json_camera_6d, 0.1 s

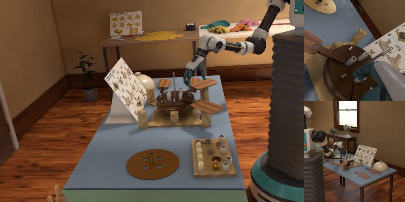R 242 -111 1760, 15 90 42, -90 30 -33, 93, tips 15 -7 124, 24 101 125, 6 101 125, -10 40 66, -21 39 60. Base. Camera 1524, -9 -92 -38
{"arm": {"position": [0.242, -0.111, 1.760], "rotation": [0.420, 0.325, -0.847, -0.895, 0.302, -0.328], "gripper": 0.093, "thumb": [0.015, -0.007, 0.124], "index": [0.024, 0.101, 0.125], "middle": [0.006, 0.101, 0.125], "ring": [-0.010, 0.040, 0.066], "little": [-0.021, 0.039, 0.060]}, "base": [0.000, 0.000, 0.000]}

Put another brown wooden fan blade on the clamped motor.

{"arm": {"position": [0.242, -0.112, 1.760], "rotation": [0.420, 0.324, -0.848, -0.895, 0.301, -0.329], "gripper": 0.093, "thumb": [0.015, -0.008, 0.124], "index": [0.024, 0.101, 0.125], "middle": [0.006, 0.101, 0.125], "ring": [-0.010, 0.040, 0.066], "little": [-0.021, 0.039, 0.060]}, "base": [-0.037, -0.019, -0.066]}
